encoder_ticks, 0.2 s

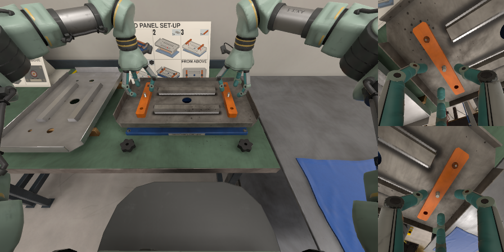R joints 110 25 -105 71 -106 110 -81, 591 -169 971, 0 0 -100, 0 -100 0, 62, tips 0 -39 146, 34 19 147, -34 19 147. L joints 110 27 -105 72 -107 110 -82, 589 189 971, 0 0 -100, 1 -100 0, 62, tips 0 39 147, 34 -19 147, -34 -19 146. Torso joints 261. Base. Head 0 48. Camera 106 0 1295, 66 0 -75, 0 -100 0
3304,2329,855,2858,838,3297,1125,62,0,-39,146,34,19,147,-34,19,147,3305,2357,855,2870,832,3301,1111,62,0,39,147,34,-19,147,-34,-19,146,261,0,0,2048,2049,2595

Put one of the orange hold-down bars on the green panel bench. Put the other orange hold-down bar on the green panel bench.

3265,2339,860,2883,825,3253,1162,61,0,-39,146,33,19,146,-34,19,147,3265,2367,861,2894,819,3257,1147,62,0,39,147,34,-19,147,-34,-19,146,261,0,0,2048,2049,2595
